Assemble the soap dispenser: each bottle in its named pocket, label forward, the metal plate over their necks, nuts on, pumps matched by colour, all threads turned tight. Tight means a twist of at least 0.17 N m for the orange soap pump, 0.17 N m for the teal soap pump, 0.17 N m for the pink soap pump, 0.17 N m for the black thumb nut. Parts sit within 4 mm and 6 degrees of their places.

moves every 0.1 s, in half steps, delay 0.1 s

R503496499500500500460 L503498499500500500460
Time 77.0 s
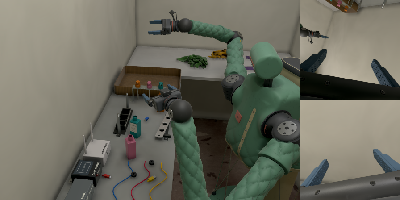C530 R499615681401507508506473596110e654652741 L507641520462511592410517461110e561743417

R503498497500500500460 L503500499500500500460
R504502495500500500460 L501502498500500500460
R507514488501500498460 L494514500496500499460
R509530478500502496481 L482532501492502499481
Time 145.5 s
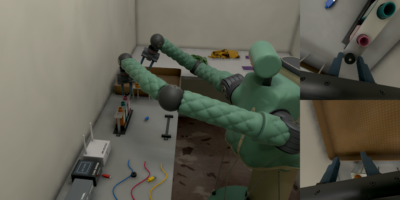C530 R492686691464591522592539491052e592707742 L466704629501600500405501469035e526647516

L503496499500386500500
L503494499499386502500
L503496497499386502500
L503496497500386500500
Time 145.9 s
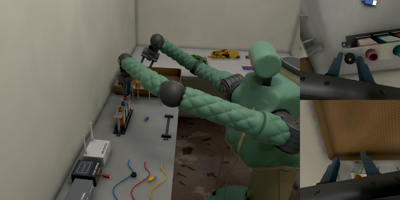C530 R492686691464591522592539491052e592707742 L466704629500600500451500413035e527642517

L503496499500384500500
L503496499500386500500
L503496499500386500500e512484530
L503498497500386500500
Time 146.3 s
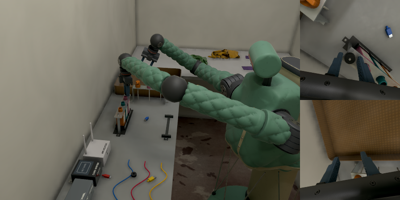C530 R492686691464591522592539491052e592707742 L466704629500600500533500406035e529637519

L503496499500388500500
L503496499500396500500e506498528
L503496499500402500500e503506525
L503498497500418500500e492526514
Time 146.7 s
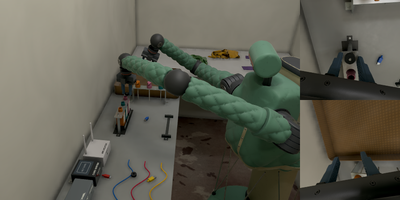C530 R492686691464591522592539491052e592707742 L466704629500600500592500460035e532631521

L503496497500434500465
L501496496500482500500
L503496499500534500500
L503496499500576500500
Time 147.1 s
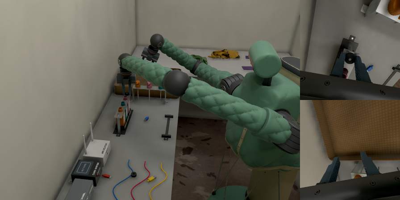C530 R492686691464591522592539491052e592707742 L466704629500600500600500497024e532631521

L503496499500602500500
L503496499500612500500
L504496500500614500500
L505496498500618500500
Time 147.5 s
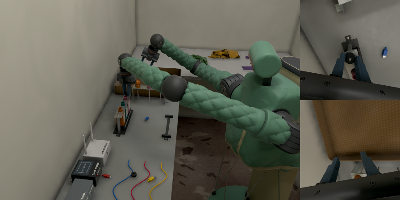C530 R492686691464591522592539491052e592707742 L466704629500600500572500431024e530636519

L505496498500618500500
L505496498500614500500
L505496498501614498500
L503496497500474500500
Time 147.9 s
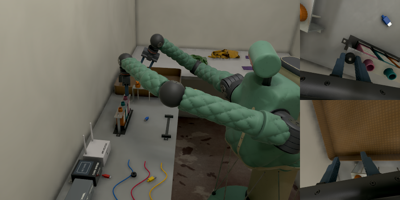C530 R492686691464591522592539491052e593707742 L466704629500600500496500400024e527642517

hold
hold
hold
hold
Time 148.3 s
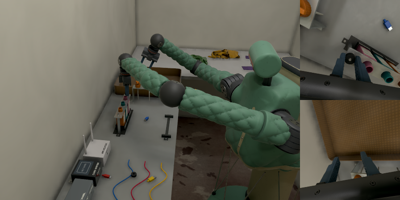C530 R492686691464591522592539491052e593707742 L466704629500600500516500401024e527642517

L501496496499502502500
L501496496499512502500
L501496496499526502500
L501496496499536502500
L501496496500534500500
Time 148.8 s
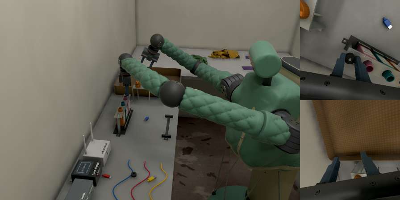C530 R492686691464591522592539491052e592707742 L466704629500600500509500400024e527642517

L501496496500528500500
L503496497500518500500
hold
hold
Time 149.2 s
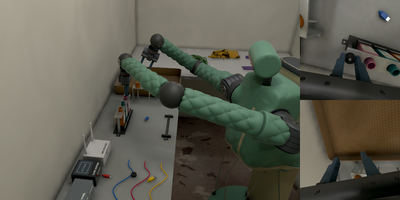C530 R492686691464591522592539491052e592707742 L466704629500600500494500400024e527643517

L503496497500500500500
hold
hold
hold
L503496497500500500513
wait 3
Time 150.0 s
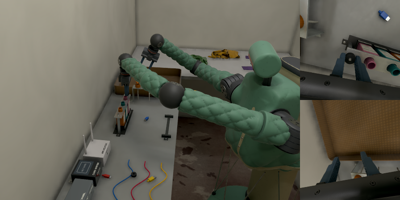C530 R492686691464591522592539491052e592707742 L466704629500600500493500400030e527643517

R503496499500500500504
R501498496 L503494499500502500500
R499498491e503488503 L503490499499506502503
R494500476498492495500e497472503 L503476497
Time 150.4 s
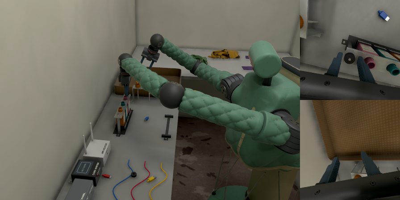C530 R492686691464591522592539491056e592707742 L466704629500600500493500400037e527643517

R488506459494482487500e490458504 L504462495
R480510436490468477500 L504458469500500500500
R475516417487454467500 L507468438500502500500
R472514409487450462500 L509482407500504500500
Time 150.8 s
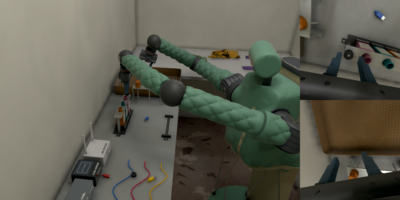C530 R489688682471595514596529502056e590698742 L466698627499600500490500400040e528640515

R474514414490450461500 L511498390500506500500
R479510429494458467500 L511508382501508498500
R484508444496472479500 L512516378501510498500
R492504467497486490500 L513520380498510499500
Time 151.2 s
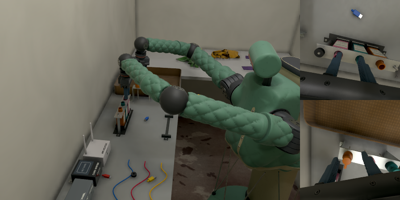C530 R484692667493600502595506531056e580671740 L467697608499600500487500401040e527637492

R498500484 L515520377498510499500
R500496494 L514520379500510500500
R501496496500500500500 L512520378500508500500
L512522378498508499500
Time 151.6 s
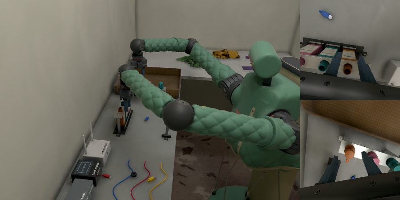C530 R481693661500600500592500540056e578664738 L470702579499600500479500402040e529639467

L513524376499510497500e524520406
L511522380501510498500
L512520378500510500500
L514522379500510500500
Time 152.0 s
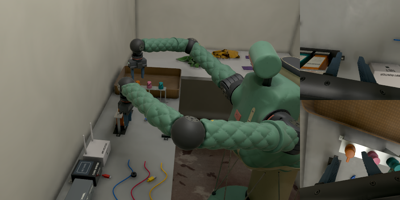C530 R481693660500600500592500540056e577664738 L472708553500600500472500404040e536642443

L513522380500510500500
L511522380498508499500e540522421
L512522378498508499500e543522425
L511520380500510500500e547524426
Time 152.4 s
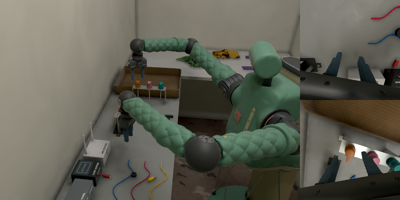C530 R481693660500600500592500540056e577664738 L474713527500600500465500406040e546646422

L511520382500510500500
L511520386
L511518401500504500500
L509512424
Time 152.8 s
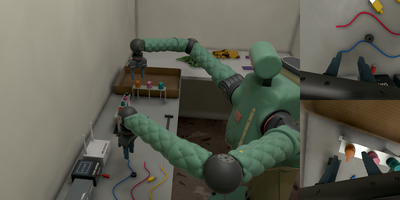C530 R481693660500600500592500540056e578664738 L476718501500600500460500408040e558651405

L507508445
L504504467
L503500482
L503498493
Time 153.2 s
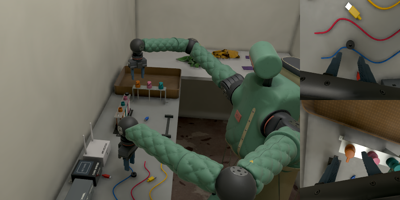C530 R481693660500600500592500540056e578664738 L477721489499600500459500409040e565654398

hold
hold
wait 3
L502498501
hold
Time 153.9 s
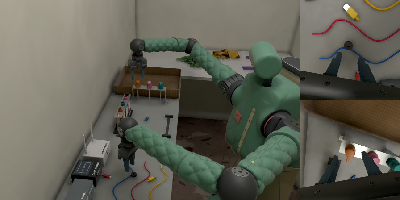C530 R481693660500600500592500540056e577664738 L478721488500600500459500409040e566654397

hold
hold
L504498500
L509500499e493496508
L515508500e497502501
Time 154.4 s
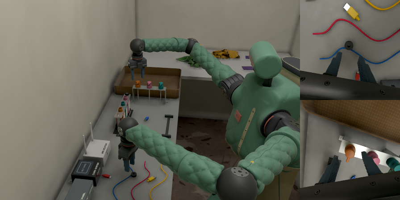C530 R481693660500600500592500540056e577664738 L478721488500600500459500409040e565654397

L522516498500498500500
L520530497501496498500
R503496499 L514538497
L507538499500498500500
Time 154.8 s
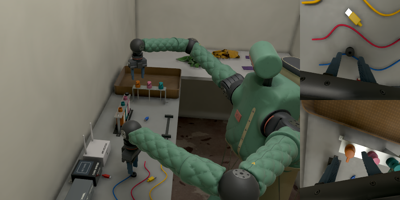C530 R481693660500600500592500540056e578664738 L481726488500600500460500408040e566655396

L504530500
L502518501
L503508499
hold
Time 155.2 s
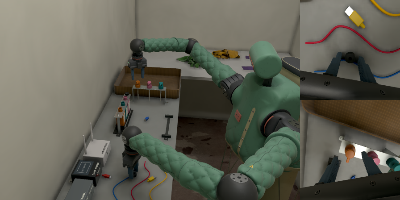C530 R481693660500600500592500540056e578664738 L482732489500600500461500408040e566658396

hold
L503496499500500500460
hold
hold
L501498498
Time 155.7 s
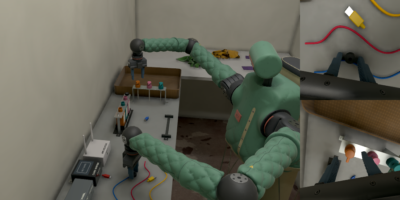C530 R481693660500600500592500540056e578664738 L482733488500600500461500408027e566659395

hold
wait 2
L503494499
L503488499
L502472501500496500500
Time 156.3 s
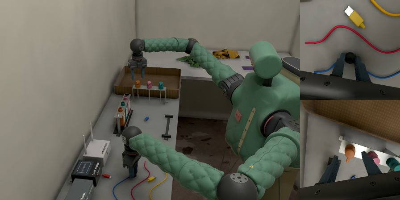C530 R481693660500600500592500540056e578664738 L482732488500600500461500408024e566659396

L500456511500488500500
L491444538500470500500e474468533
L482442566500450500500e454462555
L477444590500432500500e441460573
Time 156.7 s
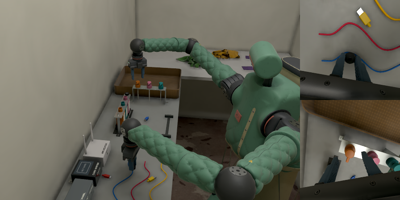C530 R481693660500600500592500540056e578664738 L480723494500600500476500403024e564654398

L474450604499420502500e436462584
L471454609499414502500e435464593
L470456613502410501500e436462601
L471460611502410501500
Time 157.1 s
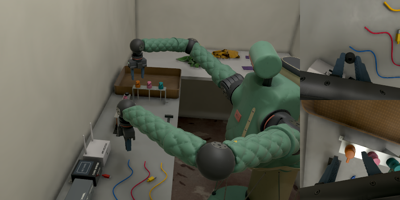C530 R481693660500600500592500540056e578664738 L474713517500600500535500406024e553644414

L471462611502410501500
L470462613500410500500
L469460615499410502500
L471462611499412502500
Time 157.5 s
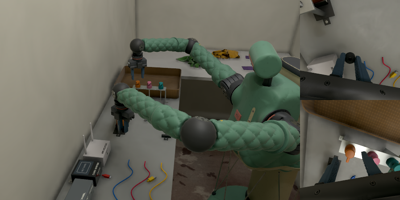C530 R481693660500600500592500540056e577664738 L467705541501600500586499448024e542635436

L471464609501414503500e466470622
L472464603502426501500e471476620
L477468590502444501500
L483476564501468503500
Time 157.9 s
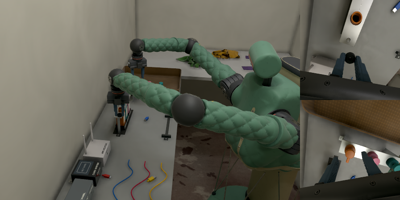C530 R481693660500600500592500540056e577664738 L461699562500600500600500499024e536627460

L490482546499486502500
L495488524500496500500
L499492513
L501496503502500501500
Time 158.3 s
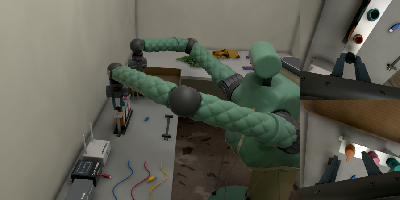C530 R481693660500600500592500540056e577663738 L458695573500600500599500514024e534625472

hold
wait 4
L503496497
hold
hold
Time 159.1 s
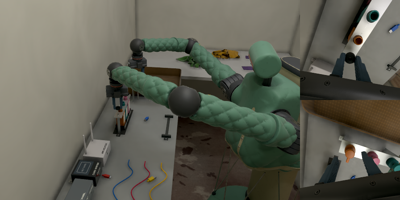C530 R481693660500600500592500540056e577664738 L458695574500600500599500514024e534625472

hold
L502498494500498500500
L503500493
L503506488500494500500
L503514486500490500500
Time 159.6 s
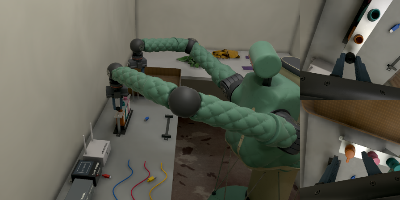C530 R481693660500600500592500540056e577664738 L458696573500600500599500515024e534625471

L503520488500490500500
L503520493500492500500
L502520494
L503516497
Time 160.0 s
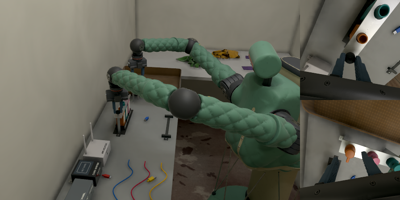C530 R481693660500600500592500540056e577664738 L458701571500600500598500522024e534626470

L503512499
L503506499
hold
hold
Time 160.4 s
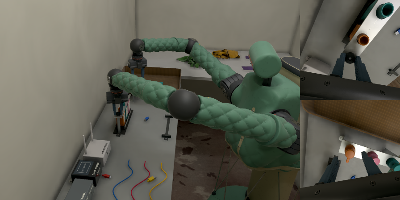C530 R481693660500600500592500540056e577664738 L458703571500600500598500522024e533627470

L503500497500524500500
L503500499500554500500
L503500499500582500500
L503500499500604500500
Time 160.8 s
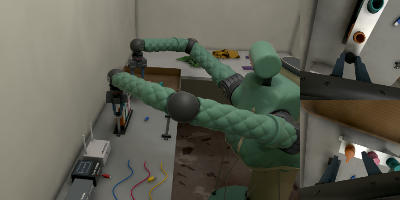C530 R481693660500600500592500540056e577664738 L458703571500600500600500496024e533629469

L503500497500614500500
L503500497500618500500
L503500497500616500500
L503498497500614500500
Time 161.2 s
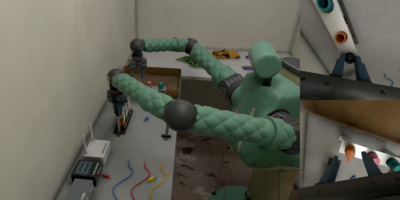C530 R481693660500600500592500540056e577664738 L458703571500600500565500424024e530637467

L503498497500616500500
L503498497500616500500
L503498497500616500500e487534510
L503498497500614500500
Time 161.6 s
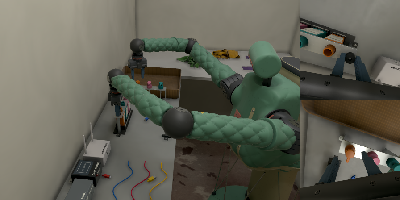C530 R481693660500600500592500540056e577664738 L458703571500600500486500401024e528644465

L503498497500618500500
L504498495500612500500
L504498495500610500500
L504498495500612500500
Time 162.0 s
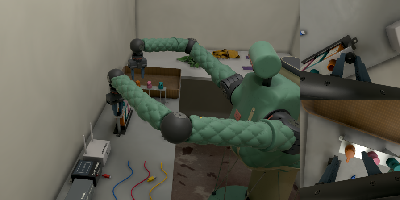C530 R481693661500600500592500540056e577664738 L458703571500600500417500444024e527649464

L504498495500612500500
L504498495498610499500
L502498494498612499500e491520516
L502498494500610500500
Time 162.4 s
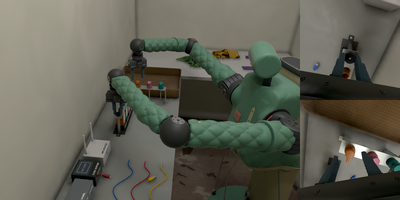C530 R481693660500600500592500540056e577664738 L458703571500600500401500512024e526654464

L502498494500610500500
L502498494498610499500
L501498496498610499500
L501498496500610500500
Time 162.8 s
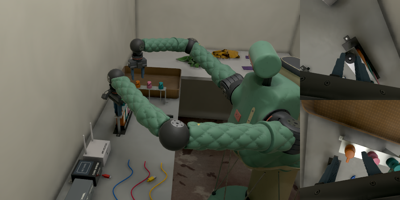C530 R481693660500600500592500540056e577664738 L458703571500600500449500586024e525657463

L501498496500610500500
L501498496498602499500
L501498496500584500500
L501498496500550500511
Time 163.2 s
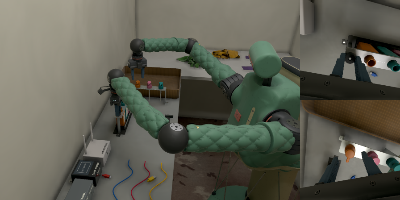C530 R481693660500600500592500540056e577664738 L458703571500600500515500599024e525660464

L501498496500498500500
L501498496500450500500
L503496499500416500500
L504494500499398502500e498486516
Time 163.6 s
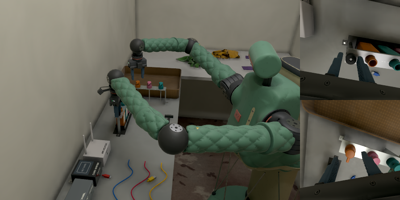C530 R481693660500600500592500540056e577664738 L458704570500600500510500599035e525661463

L504496500499394502500
L503496499500390500500
L501496498500390500500
L503496499500392500500
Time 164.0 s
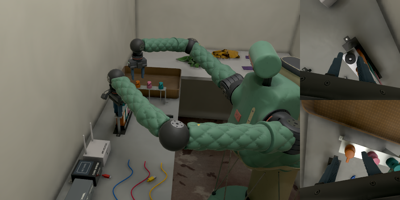C530 R481693660500600500592500540056e577664738 L458703571500600500444500583035e525657464

L503496499500392500500
L503496499502392501500
L503496499501390503500e499488513
L503498497499388502500
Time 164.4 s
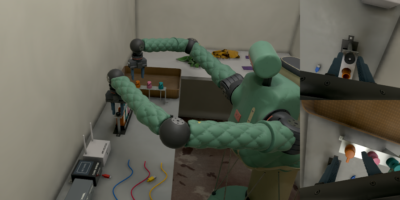C530 R481693660500600500592500540056e577664738 L458703571500600500400500507035e526654464

L503496499500392500500
L503498499500392500500e500486517
L503496499500390500500
L503494499500390500500
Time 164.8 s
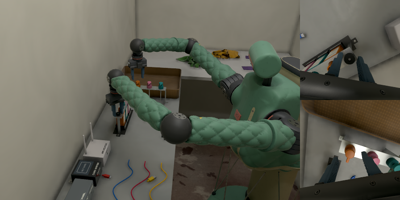C530 R481693660500600500592500540056e577664738 L458703571500600499427500432035e527649464

L503498497500388500500
L503496499499386502500
L503496499499384502500
L503496499500386500500e503478520
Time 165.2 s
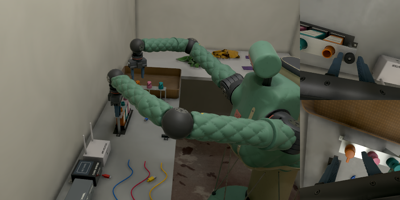C530 R481693660500600500592500540056e577664738 L458703571500600499501499400035e528644465

L503496497502384501500
L503496499499384502500
L503498499500384500500
L503496499500386500500
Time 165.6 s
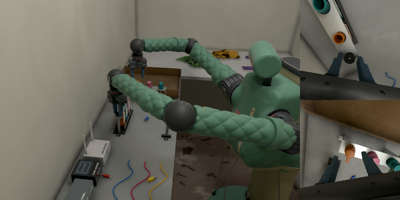C530 R481693660500600500592500540056e577664738 L458703571500600500569500427035e530637466

L503496497500388500500
L503496499500400500500
L503496499500422500465
L503496499500464500500
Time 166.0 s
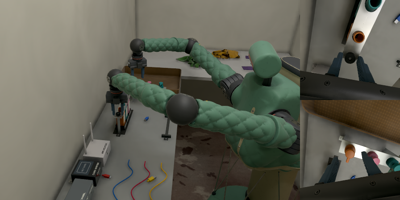C530 R481693660500600500592500540056e577664738 L458703571500600500600500506035e532631468

L503496499500518500500
L503498499500566500500
L503498499500596500500
L503498499500610500500
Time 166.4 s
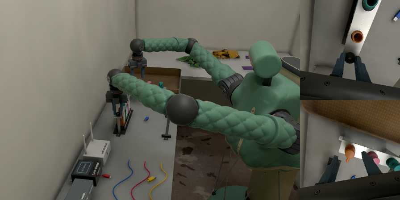C530 R481693660500600500592500540056e577664738 L458703571500600500599500485024e532632468

L503498497500614500500e486538503
L503498497500614500500
L503498497500616500500
L503498497500616500500
